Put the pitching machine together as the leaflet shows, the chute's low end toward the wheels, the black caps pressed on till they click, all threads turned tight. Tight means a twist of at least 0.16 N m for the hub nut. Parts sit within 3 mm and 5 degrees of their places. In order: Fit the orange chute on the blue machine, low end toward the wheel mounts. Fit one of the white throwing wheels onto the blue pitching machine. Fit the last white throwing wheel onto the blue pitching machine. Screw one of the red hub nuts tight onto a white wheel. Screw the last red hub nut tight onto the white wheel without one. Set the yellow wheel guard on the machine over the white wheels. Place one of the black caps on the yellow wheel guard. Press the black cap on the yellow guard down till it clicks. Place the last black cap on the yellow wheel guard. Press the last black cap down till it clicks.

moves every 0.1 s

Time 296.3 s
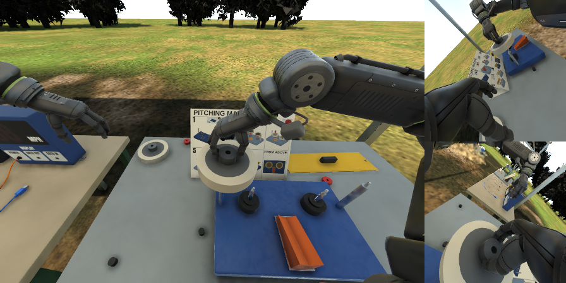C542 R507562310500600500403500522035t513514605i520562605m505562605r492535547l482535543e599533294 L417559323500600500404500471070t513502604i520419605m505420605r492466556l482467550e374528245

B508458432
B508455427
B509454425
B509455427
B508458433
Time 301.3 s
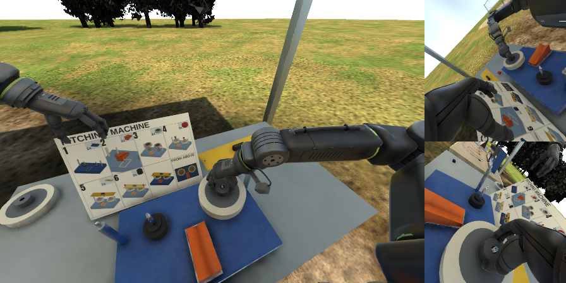C542 R506599309502600500402502521035t513515605i520562606m505562605r491536547l482535543e602548296 L416559323500600500404500471070t513502604i520419605m505420605r492466556l482467550e376528248

R500501499
hold
R500498499
hold
R500500499t502523494i499489498m499489497 L500498499
Rt500508499i500496500m500496499 L500492499
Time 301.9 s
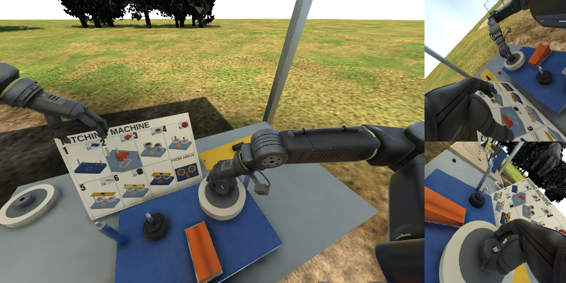C542 R506600309502600500402502521035t513514605i520562606m505562605r491536547l482535543e602549296 L416559323500600500404500471070t513502604i520419605m505420605r492466556l482467550e376528248

R501501499t500499500i500501500m500501500 L498484498500498500500
Rt500499500i500501500m500501500 L486480497500493500500
Rt500499500i500502500m500502500 L472480496500486500500
Rt500498500i500502500m500502500 L461489494500481500500
R500499499t500495500i500506500m500505500r500499501l500500501 L455498493500478500500e491511478
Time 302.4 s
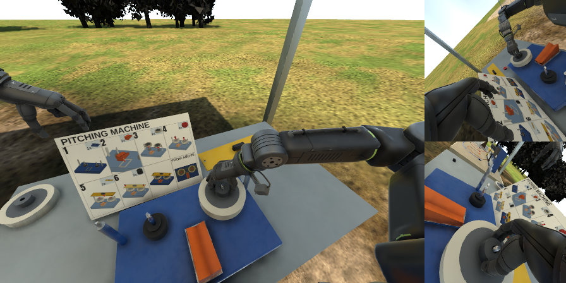C542 R506600309502600500402502521041t513511605i520565606m505565606r491536547l481535543e602549296 L406552322500600500411500455070t513502604i520419605m505420605r492466556l482467550e374528245

R500492499t500491500i500510500m500510500l500500502 L454507493500477500500e491514477
R500485503t500491500i500510500m500510500r500498505l501498504 L453510493500476501500
R499481517500499500500t500494500r500499504l501497504e497489502 L454514493500476501500
R499482534500498500500t500498500l501499504 L454515494500477501500
R498490548500497500500r500500502l500500503 L453517494500477500500
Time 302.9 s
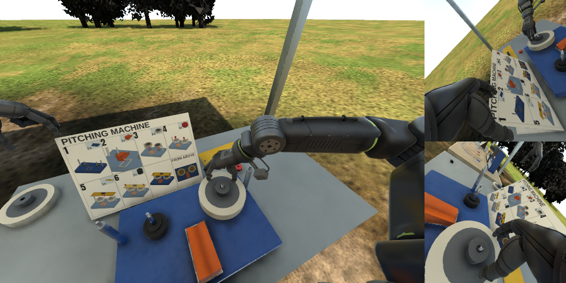C542 R505594317502600500402502520061t513502605i520576606m505576606r491534552l482533548e601546297 L385558320500600500432500427070t513502604i520419605m505420605r492466556l482467550e370536235

R500499555500497501500 L453518494500477500500e494525486
R506507557500497501500r500500502 L454520493500476501500e494526489
R514511556501497501500 L454520493500476501500
R526512551501497501500r500500502 L454521493500477501500
R536513546501497500500 L454523493500477501500
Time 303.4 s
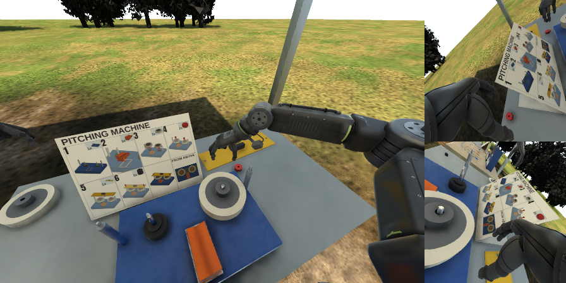C542 R511598341500600499401501515061t513502605i520576606m505576606r491534554l482533550e597550301 L364567317501600500462500408070t513502604i520419605m505420605r492466556l482467550e368547229

R543515539501497500500 L454525493500477501500
R545520534501497500500 L454528493500476501500
R541531526e506514496 L454532494500476501500
R533541520501498500500 L454537494500477501500
R523546513 L455543494500478501500
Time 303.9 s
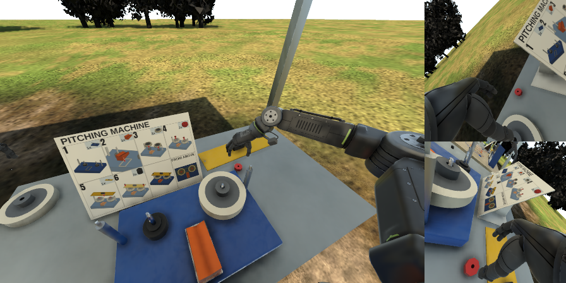C542 R527609354500600500401500511061t513502605i520576606m505576606r491534555l482533550e599556299 L343581315501600500497500400070t513502604i520419605m505420605r492466556l482467550e368553226

R513544507 L458548494500479501500
R506535502 L464554494500482501500
R502524500 L472558495500485501500
R501512499500500500500 L482557497500490501500
L490552498
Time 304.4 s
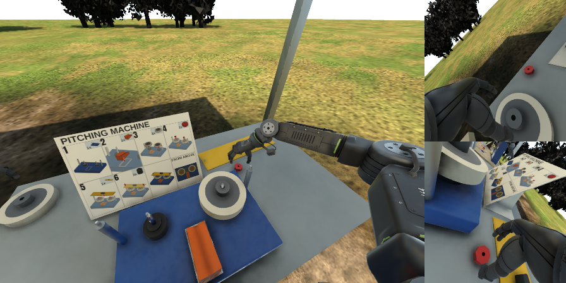C542 R530622355500600500401500511061t513502605i520576606m505576606r491534555l482533550e599563299 L330605314501600500520499402070t513502604i520419605m505420605r492466556l482467550e368555225

R501501499 L496539499501498501500
L500527499
L501513499
L502505499
hold
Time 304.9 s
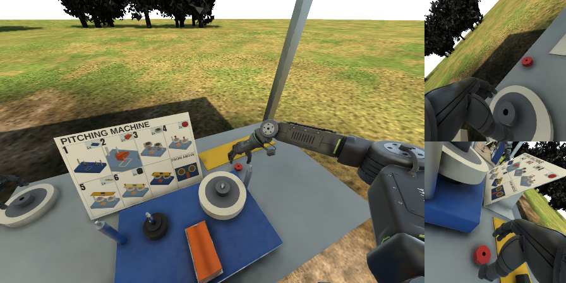C542 R530622355500600500401500511061t513502605i520576606m505576606r491534555l482533550e599563299 L329614313500600500521500402070t513502604i520419605m505420605r492466556l482467550e368556227

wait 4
L501498500
L500498500
hold
hold
hold
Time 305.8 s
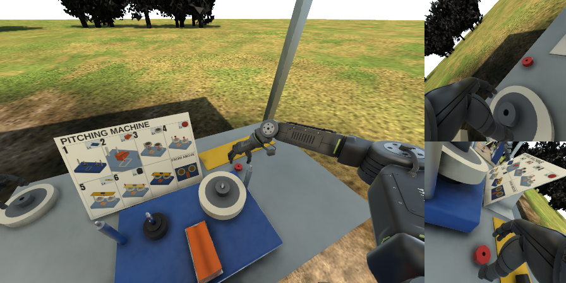C542 R530622355500600500401500511061t513502605i520576606m505576606r491534555l482533550e599563299 L329614314500600500521500402070t513502604i520419605m505420605r492466556l482467550e368555227

L500505499t500494500i500505500m500505500
L500511500499499500500
L500518500t500494500i500505500m500505500
L500520499t500494500i500505500m500505500
L501518499t500494500i500505500m500505500
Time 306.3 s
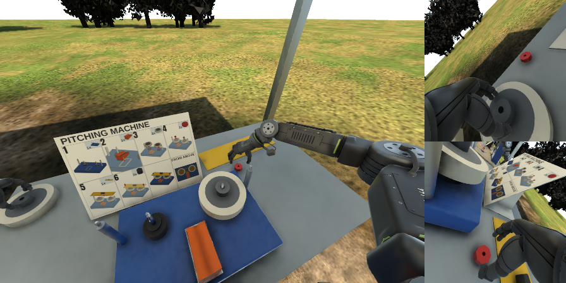C542 R530622355500600500401500511061t513502605i520576606m505576606r491534555l482533550e599563299 L328621314500600499522499402055t513494604i520427605m505427605r492466556l482467550e368555230

L501513499t500494500i500505500m500505500
Lt500495500i500505500m500505500e500503503
L501502499t500495500i500505500m500505500
Lt500496500i500505500m500505500
Lt500496500i500505500m500505500
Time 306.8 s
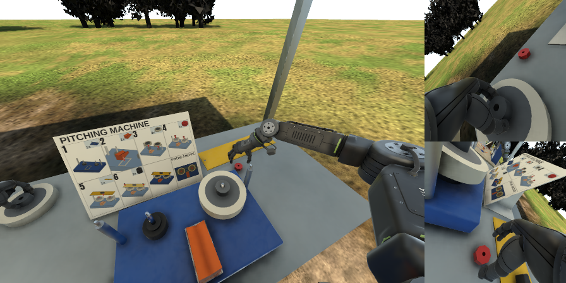C542 R530621355500600500401500511061t513502605i520576606m505576606r491534555l482533550e599562299 L328623314500600499522499402041t513488604i520434605m505434605r492466556l482467550e368555231

Lt500501500i500505500m500505500
Li500505500m500505500
Lt500499500i500501500m500501500
Lt501488499i499505499m500504499r500500499l500500499
Lt501479496i499509498m500508497r500500497l501500498
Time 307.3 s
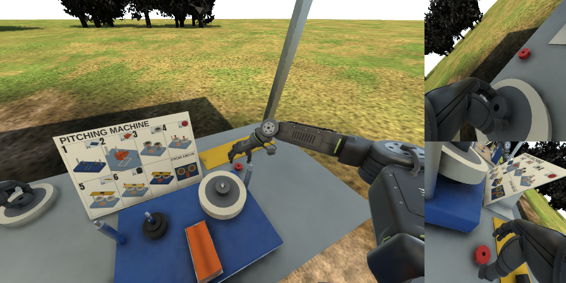C542 R530621355500600500401500511061t513502605i520576606m505576606r491534555l482533550e599562299 L328623314500600499522499402036t513487604i520438605m505438605r492466555l482467550e368555231

Lt502474494i499512497m500512496
Li499513497l501500498
L501497499t502474493i498515497m499514496r500500498l500500498
L501490499t502473493r500500498
L501481499t503473492i498515496r500500498l500500498
L502462500t503471492r500500498
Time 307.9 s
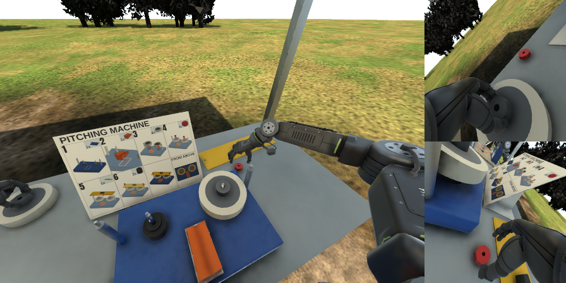C542 R530621355500600500401500511061t513502605i520576606m505576606r491534555l482533550e599562298 L328621313500600499522499402034t512486604i520439606m504439605r492466551l482467546e368555229

L503446500r500500498l501499498
L504431500501501500500r500500498
L505426500500502500500
L507425501500503500500r500499498l500500498
L510427502500504500500
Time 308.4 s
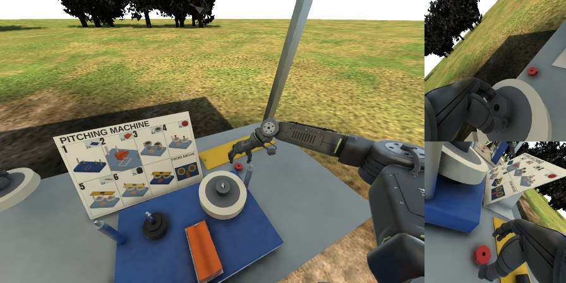C542 R530621355500600500401500511061t513502605i520576606m505576606r491534555l482533550e599562299 L329595314500600500520499402034t513486605i520439605m504439605r492466549l482466544e368554226

L514428503500505500500
L518429504500507500500
L524431506500510500500
L530434507500512500500t502471491r500499499l500499500
L539440510500516500500
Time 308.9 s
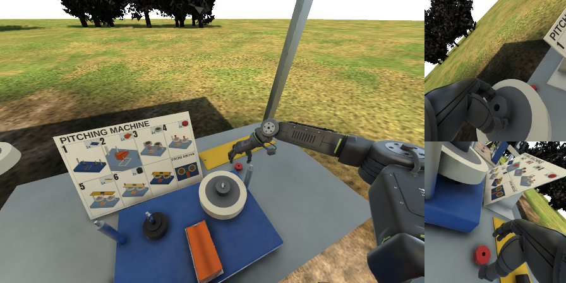C542 R530621355500600500401500511061t513502605i520576606m505576606r491534555l482533550e599562299 L337566316500600500509500400034t512485605i520438605m504439605r492465547l482466543e369547231

L546446512500519500500e505474515
L552457513500522500500e506472511
L555467514500523500500e506473511
L556479514500523500500e506480510
L557487514500524499500e506484510
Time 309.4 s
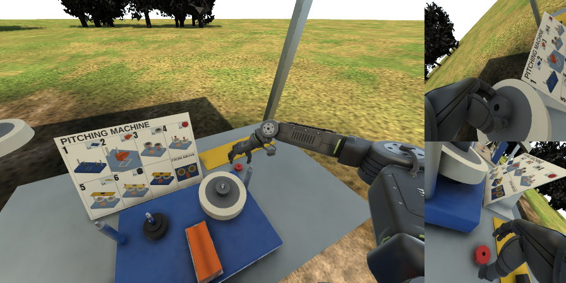C542 R530622355500600500401500511061t513502605i520576606m505576606r491534555l482533550e599563299 L358551322499600499478499403034t512485605i520438605m504439605r492465547l482465543e370538236

L557492512500524499500e505488512
L557494510500524499500e505489512
L556495507500524499500e505490512
L556495504501524499500
L555495500501524499500
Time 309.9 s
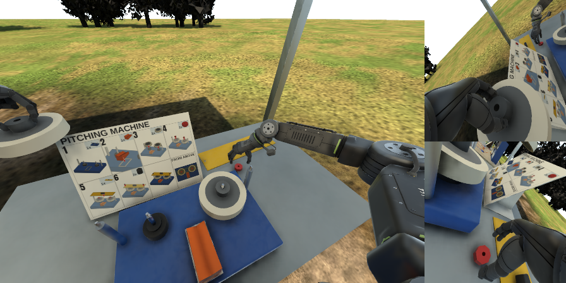C542 R530622355500600500401500511061t513502605i520576606m505576606r491534555l482533550e599563298 L381549326500600499445499417034t512485605i520438605m504439605r492465547l482465543e372534240

L554495496500524499500
L553495493500524499500e504493509
L552495490500524499500e505490508
L552496486500524499500e505489506
L551496482500524499500e505490506
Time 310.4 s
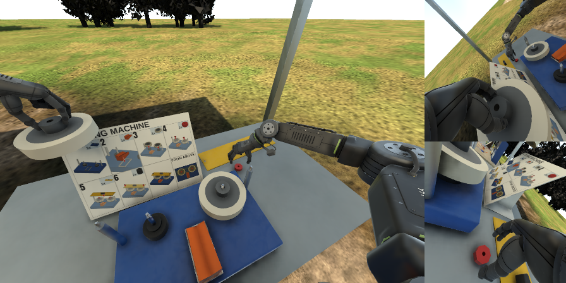C542 R530622355500600500401500511061t513502605i520576606m505576606r491534555l482533550e599563298 L404548323500600500419500441034t512485605i520438605m504439605r492465547l482465543e374531243

L551495479500524499500e505490505
L550495476500524499500e505490505
L549496472500524499500e505490504
L548496469500524499500e504491504
L548497466500524499500e504492504
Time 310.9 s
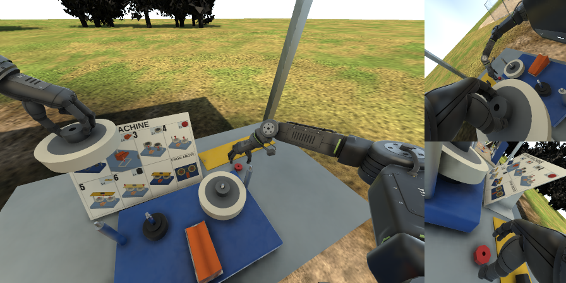C542 R530622355500600500401500511061t513502605i520576606m505576606r491534555l482533550e599563298 L425547312499600500404500474034t512485605i520438605m504439605r492465547l482465543e375527244

L548499465500524499500e504493506
L548504464500524499500e505494508
L547509464499524500500e505494510
L546519465499524500500e505496512
L544529467499523499500e505498514
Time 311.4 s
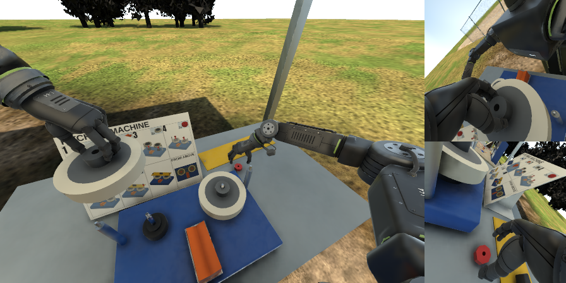C542 R530622355500600500401500511061t513502605i520576606m505576606r491534555l482533550e599563299 L445551298499600501400499509034t512485605i520438605m504439605r492465547l482465543e377524247

L537542471499519499500e503503515
L529551477499515499500e500511516
L518554484500510499500e498517515
L510551491e497518512
L504539495e498513507
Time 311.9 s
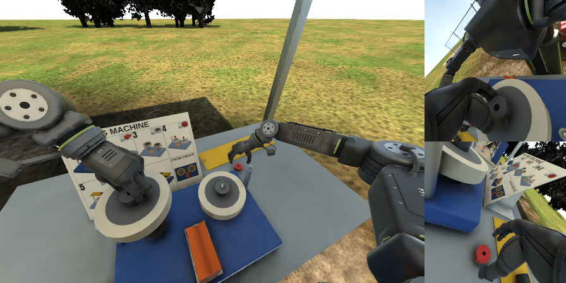C542 R529622355500600500401500511061t513502605i520576606m505576606r491534555l482533550e599563299 L456572289499600500405499530034t512485605i520438605m504439605r492465547l482465543e377529253

L502526497e499509505
L501512498e500504503
Le500502502
hold
hold
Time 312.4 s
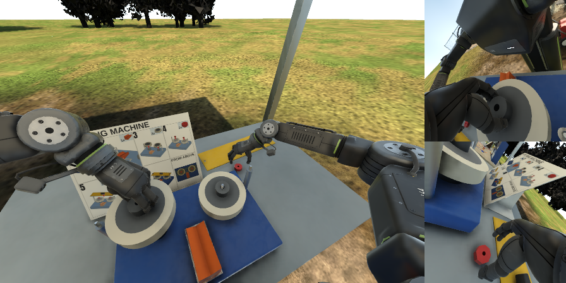C542 R529622355500600500401500511061t513502605i520576606m505576606r491534555l482533550e599563299 L456580289500600500405500531034t512485605i520438605m504439605r492465547l482465543e376531254

hold
hold
hold
L501501499
L501505499499500501500
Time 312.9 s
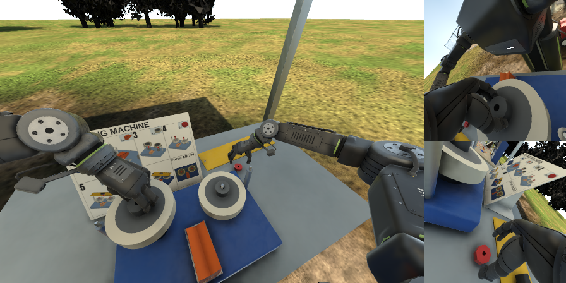C542 R529622355500600500401500511061t513502605i520576606m505576606r491534555l482533550e599563299 L456580289500600500405500530034t512485605i520438605m504439605r492465547l482465543e376532254

L500509499
R500499499 L500511499
L500514499
L500518499e501504504
L500522499e501505505
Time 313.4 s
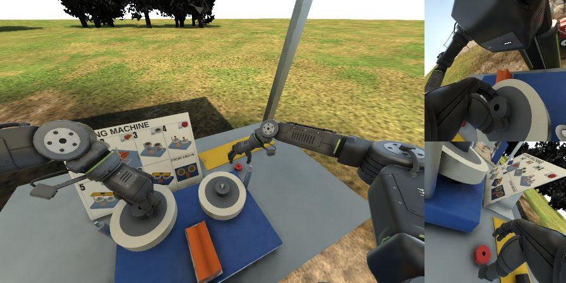C542 R529622355500600500401500511061t513502605i520576606m505576606r491534555l482533550e599563299 L456586289499600499405499531034t512485605i520438605m504439605r492465547l482465543e376533255

L500525499e501506506
L501524498e501507507
L501522498e501507507
L500516499e501506505
L500511499e501504504
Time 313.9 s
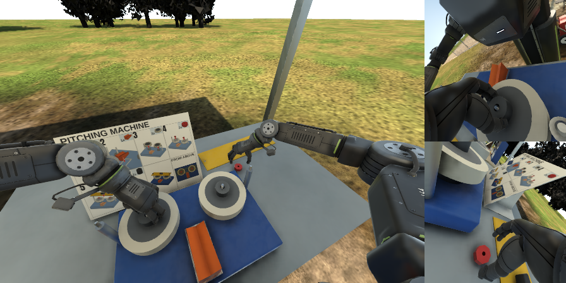C542 R529622355500600500401500511061t513502605i520576606m505576606r491534555l482533550e599563299 L456597289499600499405499531034t512485605i520438605m504439605r492465547l482465543e377536258

L500505499
hold
hold
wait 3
L499499498
hold
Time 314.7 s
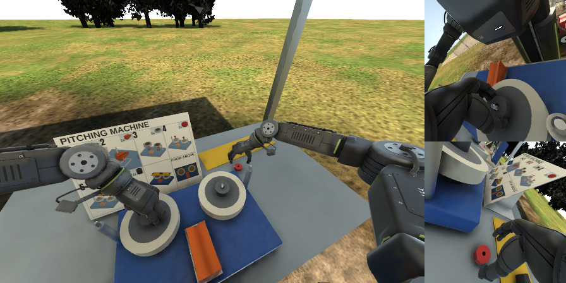C542 R529622355500600500401500511061t513502605i520576606m505576606r491534555l482533550e599563299 L456599289499600499405499531034t512485604i520438605m504439605r492465547l482465543e376537258

hold
hold
R499505499t500501500i500499500m500497500 L500501499t502478494i498512497m501510496r500499500
R499512499t500503500i500497500m500495500 Lt500492499i499504499m501504499r500499500
R499518499 L500501499t500501500i500499500m500499500r500501500
R499521499t500503500i500497500m500495500 Lt500501500r500501500
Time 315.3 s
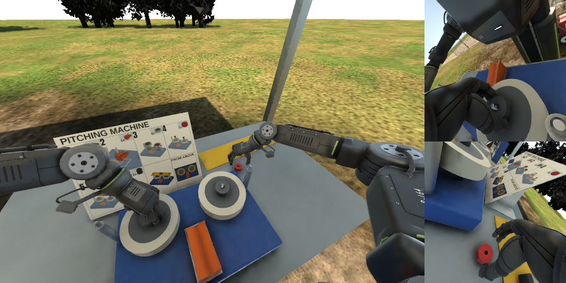C542 R529625355500600500401500511056t513504605i520574606m505572606r491534555l482533550e598564299 L456599289499600499405499531036t512487605i519437605m505438605r492464547l482465543e376537258

R499518499t500503500i500497500m500495500 Lt500501500i500498500m499498500
R500513499t500503500i500497500m500495500 L499499499t500502500i500498500m500498500
R500507499t500503500i500497500m500494500 L499492499t500505500i500494500m500495500r500500501l500501501
Rt500503500i500496500m500494500 L499481500t501509500i500490500m501490500r500502502l501502502
Rt500503500m500494500 L496465504500498500500t501509500i500490500m501489500r500501505l500501504
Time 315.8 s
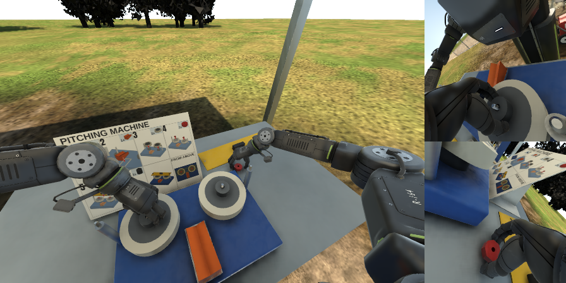C542 R529631355500600500401500511045t513508605i520569606m505563606r491534555l482533550e597567299 L456597289499600499405499531049t512492605i520430605m504432606r492466548l482466544e376537257

Rt500503500i500496500m500494500 L490453509500495500500r500501503l500501503e498488486
Rt500504500i500495500m500494500 L480449519500489500500r500500502e496489482
Rt500504500i500494500m500494500 L471451528500485500500t500501500r499500504l500500501e496491482
Rt500504500i500494500m500494500 L463458536500480500500r499499503l500500501e496496485
Rt500500499i500493499m500499499 L458465540500478500500r500499503l500500501e497498489
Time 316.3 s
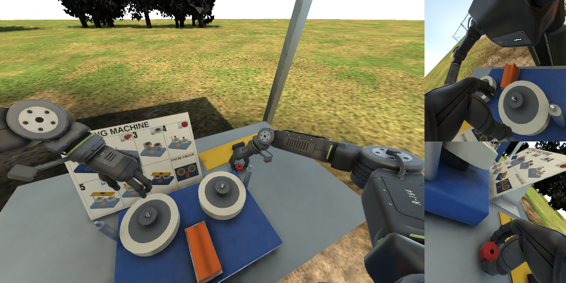C542 R529631355500600500401500511035t513512605i520562606m505556606r491534555l482533550e597567299 L447577298499600499401499514062t512498605i520424605m505424605r491466554l482467547e374533250

Ri500493500 L455472543500477500500t500499500r500500502l500500501e498498492
R500498499i500494500 L454477544501476500500l500500501
R500492499t500501500i500497500 L453480542501476501500l501500501
R500482498t500509500i499498499m500496499 L452481541501476501500l501500501
R498465497t501517498i499495498m500493498r500500498l501500498 L450482538501476501500l500500501
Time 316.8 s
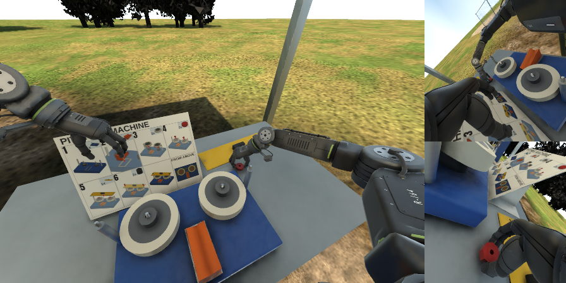C542 R529629355500600500401500511032t513511604i520556606m505556605r491534555l482533550e597566299 L427567317500600499402500479061t512498605i520424605m505424605r492466556l482467549e374532248

R495450494500498500500t502521496i498492497m500491497e505478499 L449482536501476501500l500500501e503494504
R488442488500494500500r500500498e502474501 L447482533500475501500l500500501e504492504
R480442480500490500500t501520496i499490497m499489496r500500498l501500498e499475503 L446482530501475501500e505490507
R472447472500486500500r500500498e494480506 L444483528501475501500
R465454466500483500500r500500498l500500498e489483509 L443482525501476501500e504494504
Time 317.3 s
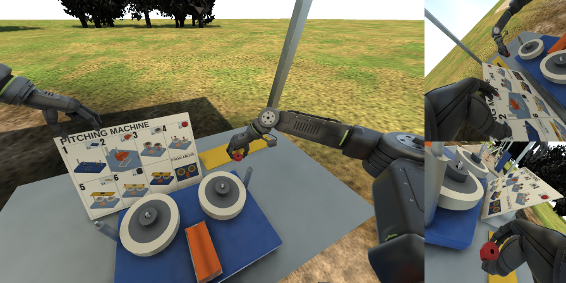C542 R523606349500600501400500501030t513513604i520556605m505555605r491534552l483533547e598556299 L404559332500600499416500446061t512497605i520424605m505424605r492466556l482467550e375530250

R459462461499481500500e483486513 L441482522501476501500e505495511
R455469458499479500500m500490496r500500498l500500498e478488516 L439484520500476501500e508493513
R453476456499477500500e473492518 L438490519500476501500
R452480454499476501500e469492519 L439499517500476501500
R452485453500476501500r500501498l500501499 L443517515501477501500
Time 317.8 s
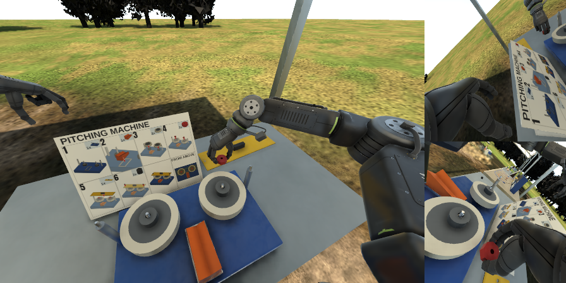C542 R503593332501600500405501470030t513513604i520556605m505555605r492534549l482533545e590551306 L378554342501600499440500420061t512497605i520424605m505424605r492466556l482467550e378527255

R451488453500476501500 L449534513501480502500
R451490453500477500500 L459550511501484502500
R451491453499477500500e452495518 L468559508500487502500
R452492453499477500500r500501499l500501499e447495516 L477565505500490501500e492532503
R452492453499476501500e444496513 L484567503500493501500e493534502
